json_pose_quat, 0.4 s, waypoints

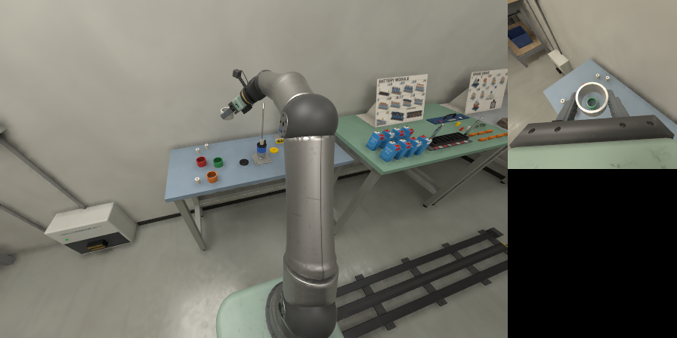R 720 49 1062, 48 60 -64, 78 -63 0, 52. Base. Camera 12 128 1395, 70 -20 -69, -27 -96 0
{"arm": {"position": [0.720, 0.049, 1.062], "rotation": [0.185, -0.817, -0.390, -0.382], "gripper": 0.052}, "base": [0.000, 0.000, 0.000]}

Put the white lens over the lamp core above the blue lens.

{"arm": {"position": [0.739, -0.093, 1.124], "rotation": [0.141, -0.856, -0.296, -0.399], "gripper": 0.042}}
